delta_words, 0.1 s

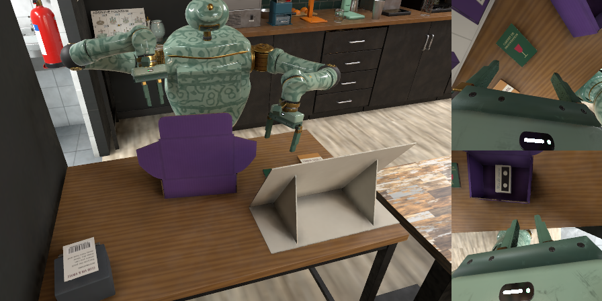R -250 478 1035, 13 94 -32, -91 -1 -40, 33. L 184 609 978, -16 98 -13, -65 -1 76, 108. Base. Camera 739, -1 55 83, 100 1 0

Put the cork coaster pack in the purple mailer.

R tipaway 0 L right 46 down 15 away 12 tipaway 1 cw 9 B500500500
